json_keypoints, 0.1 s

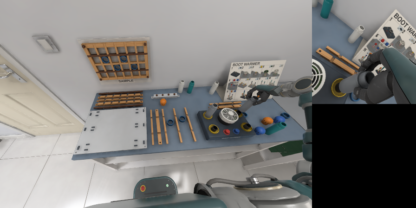R 467 -607 203, 0 0 -100, 100 -1 0, 31, tips 16 23 124, 24 67 125, 7 69 125, -10 42 56, -22 42 51. Base. Camera 127 -14 667, 62 -5 -78, -9 -100 0
{"arm": {"points": [467.9, -606.3, 323.1, 442.2, -606.5, 203.2, 492.7, -606.8, 203.0], "thumb": [15.5, 22.6, 124.3], "index": [23.7, 67.0, 125.1], "middle": [6.6, 69.2, 125.3], "ring": [-10.1, 42.3, 56.1], "little": [-22.0, 41.9, 51.0]}, "base": [0.0, 0.0, 0.000]}

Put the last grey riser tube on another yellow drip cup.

{"arm": {"points": [467.2, -601.7, 305.6, 449.8, -604.1, 185.6, 485.3, -604.3, 185.7], "thumb": [19.2, 58.4, 111.1], "index": [21.7, 50.5, 120.1], "middle": [5.7, 50.5, 118.1], "ring": [-10.3, 42.6, 56.0], "little": [-21.4, 41.5, 51.2]}}
